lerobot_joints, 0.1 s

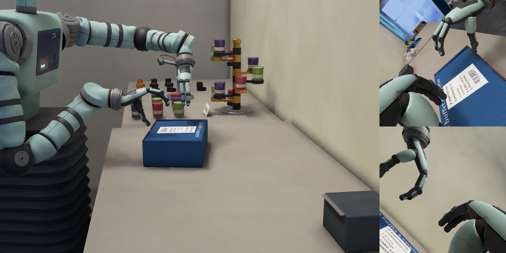R joints 14 17 -42 130 -26 -71 71, 458 -64 148, 75 6 -66, 66 5 75, 72, tips 15 -15 100, 18 70 105, 3 70 105. L joints 75 52 -63 96 113 -63 -8, 517 64 151, 2 -4 -100, -21 98 -4, 51, tips 13 -8 105, 18 -71 105, 3 -71 105. Torso joints 227. Base. Camera 689 -1495 464, -10 96 -25, 100 9 -2
{"right_j1.pos": 13.8, "right_j2.pos": 16.8, "right_j3.pos": -42.3, "right_j4.pos": 129.8, "right_j5.pos": -26.3, "right_j6.pos": -71.1, "right_j7.pos": 70.5, "right_grip.pos": 90, "right_thumb_x.pos": 14.8, "right_thumb_y.pos": -14.7, "right_thumb_z.pos": 100.1, "right_index_x.pos": 17.9, "right_index_y.pos": 70.4, "right_index_z.pos": 105.2, "right_middle_x.pos": 3.1, "right_middle_y.pos": 70.3, "right_middle_z.pos": 104.8, "left_j1.pos": 75.0, "left_j2.pos": 51.5, "left_j3.pos": -62.6, "left_j4.pos": 95.8, "left_j5.pos": 112.8, "left_j6.pos": -62.8, "left_j7.pos": -7.6, "left_grip.pos": 63, "left_thumb_x.pos": 12.9, "left_thumb_y.pos": -7.7, "left_thumb_z.pos": 104.7, "left_index_x.pos": 17.7, "left_index_y.pos": -70.7, "left_index_z.pos": 105.0, "left_middle_x.pos": 3.5, "left_middle_y.pos": -71.2, "left_middle_z.pos": 105.2, "t1.pos": 227.1, "forward.pos": 0.0, "left.pos": 0.0, "turn_left.pos": 0.0}

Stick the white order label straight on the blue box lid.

{"right_j1.pos": 11.9, "right_j2.pos": 29.0, "right_j3.pos": -35.9, "right_j4.pos": 137.5, "right_j5.pos": -16.8, "right_j6.pos": -64.8, "right_j7.pos": 69.1, "right_grip.pos": 67, "right_thumb_x.pos": 14.8, "right_thumb_y.pos": 5.3, "right_thumb_z.pos": 104.1, "right_index_x.pos": 17.8, "right_index_y.pos": 70.6, "right_index_z.pos": 105.2, "right_middle_x.pos": 3.1, "right_middle_y.pos": 70.4, "right_middle_z.pos": 104.8, "left_j1.pos": 71.8, "left_j2.pos": 61.7, "left_j3.pos": -60.5, "left_j4.pos": 104.3, "left_j5.pos": 112.2, "left_j6.pos": -59.7, "left_j7.pos": -3.7, "left_grip.pos": 63, "left_thumb_x.pos": 12.7, "left_thumb_y.pos": -8.1, "left_thumb_z.pos": 104.6, "left_index_x.pos": 17.7, "left_index_y.pos": -70.8, "left_index_z.pos": 105.0, "left_middle_x.pos": 3.4, "left_middle_y.pos": -71.2, "left_middle_z.pos": 105.2, "t1.pos": 227.2, "forward.pos": 0.0, "left.pos": 0.0, "turn_left.pos": 0.0}
